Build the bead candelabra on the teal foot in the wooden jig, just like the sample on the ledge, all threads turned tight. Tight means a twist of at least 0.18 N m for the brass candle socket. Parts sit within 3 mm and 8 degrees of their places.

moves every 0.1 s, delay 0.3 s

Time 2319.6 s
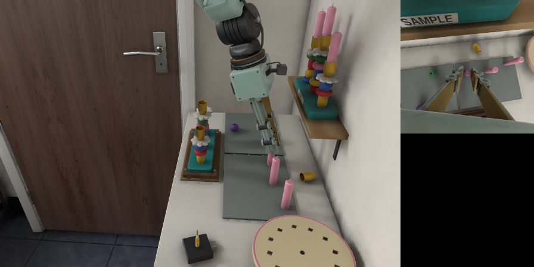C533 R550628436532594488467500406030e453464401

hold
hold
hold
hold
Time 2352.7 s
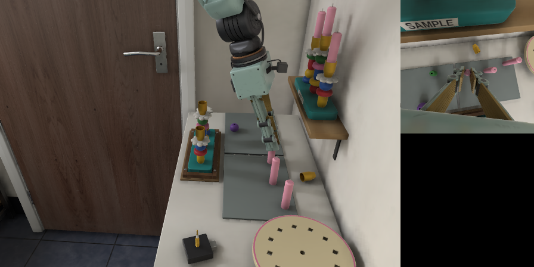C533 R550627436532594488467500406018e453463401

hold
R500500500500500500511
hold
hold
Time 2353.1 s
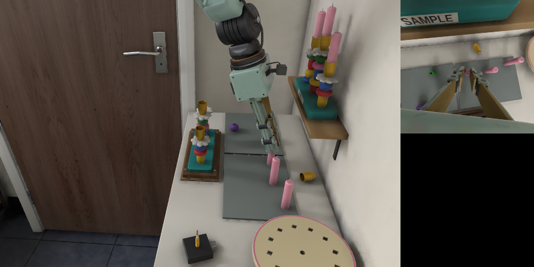C533 R550628436532594488467500406018e453464401

hold
hold
hold
hold
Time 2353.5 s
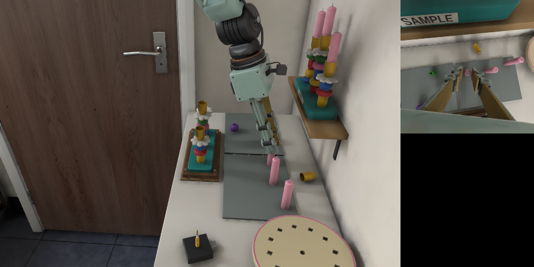C533 R550628436532594489467500406030e453464401

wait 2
R500483500
R500468500500500500506
R499467500
R500480500
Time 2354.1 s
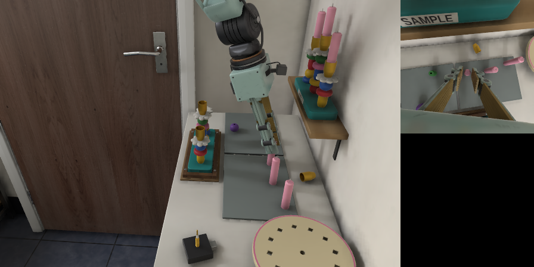C533 R550628436532594488467500406030e452462401

R500493500
hold
hold
hold
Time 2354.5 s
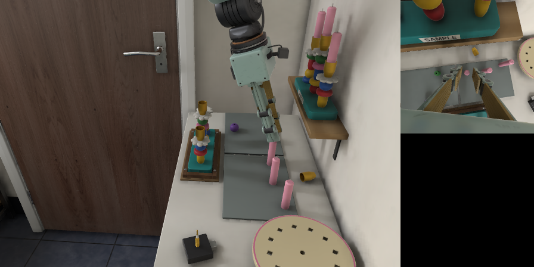C533 R549616436532594489467500406036e449456399

hold
hold
R500515500
R500529500
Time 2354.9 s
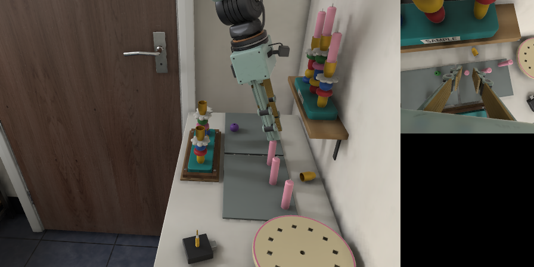C533 R549616436532594489467500406036e449456399

R501533500
R500523499
R500510500
hold
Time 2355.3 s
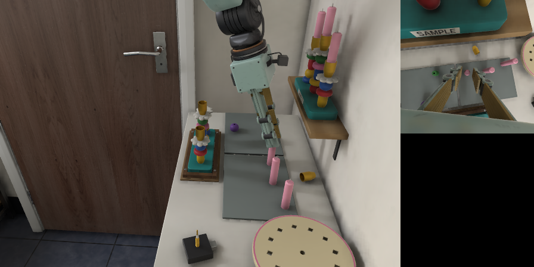C533 R550625436532594488467499406036e452462401

hold
R500500500501500500478
hold
hold
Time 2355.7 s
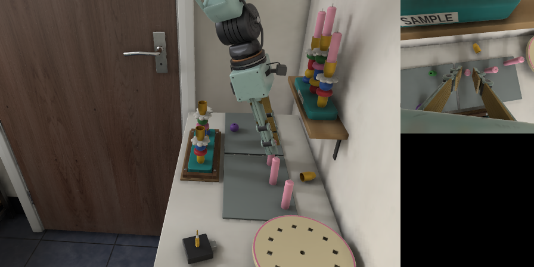C533 R550628436532594489467500406036e453464401

hold
hold
hold
R500500500500500500493
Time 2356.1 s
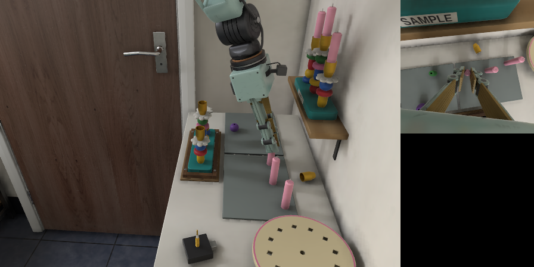C533 R550628436532594489467501406018e453464401

R500500500500500500504
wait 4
R500491500
R500484500
R499490500
R500504500
R501511500
R501510500
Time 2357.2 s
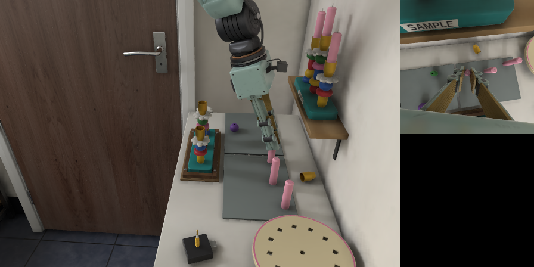C533 R549624436533594489467501406018e451461400

R500506500
hold
hold
hold
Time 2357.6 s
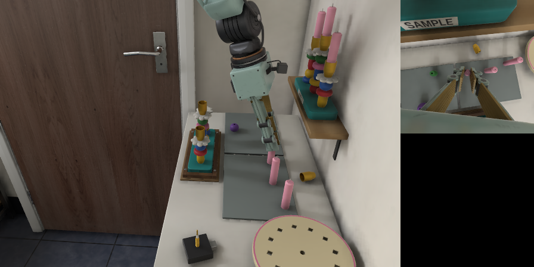C533 R550628436532594489467500406018e453464401

R500501500499500500511
hold
R500500500500500500500
hold
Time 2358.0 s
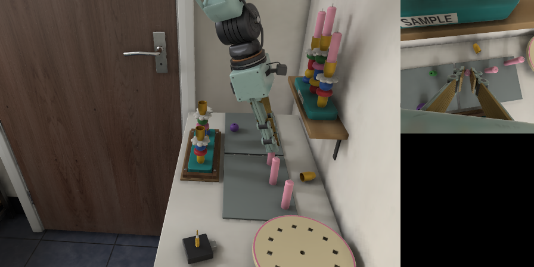C533 R550628436532594489467500406018e453464401

hold
hold
hold
hold
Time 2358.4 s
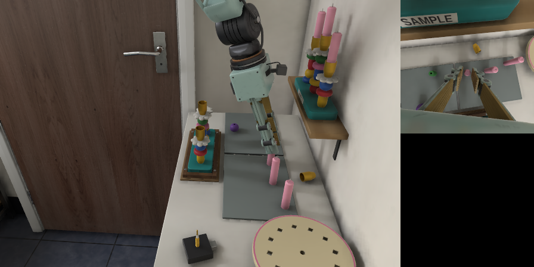C533 R550628436533594489467500406030e453464401

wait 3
R500483500
R500468500500500500506
R499467500
R500481500
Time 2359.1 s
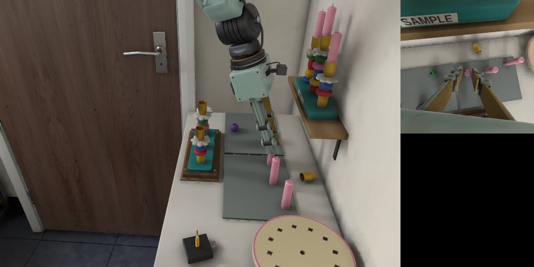C533 R550626436533594489467500406030e452462401

R500493500
hold
hold
hold
